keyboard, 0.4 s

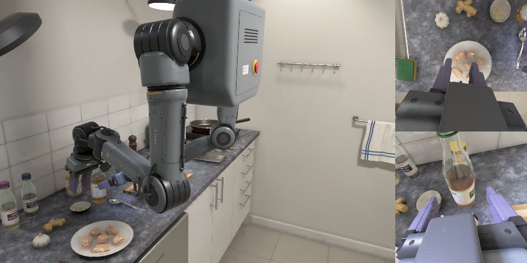R -387 596 1251, -82 44 37, 41 0 91, 94. L -397 472 953, -28 94 19, 56 0 83, 36. Base. Camera 708, 0 28 96, 100 -1 0

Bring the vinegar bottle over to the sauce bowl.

R> a16 f9 w7
